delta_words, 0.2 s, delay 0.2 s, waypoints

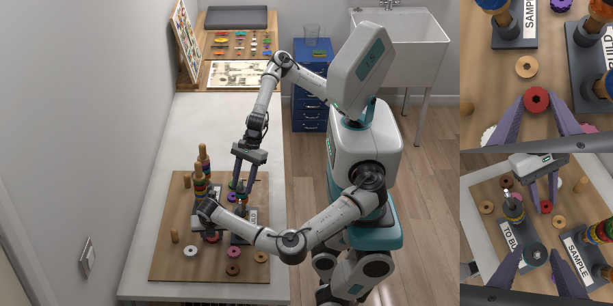R -2 1176 1279, -23 93 -30, -79 0 61, 53. L -114 1309 1159, -1 93 37, 100 0 4, 48. Base. Camera 1335, -2 62 78, 100 4 0

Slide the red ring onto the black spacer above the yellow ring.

R right 0 tipaway 0 open 5 L up 1 tipaway 0 close 10 B500500500
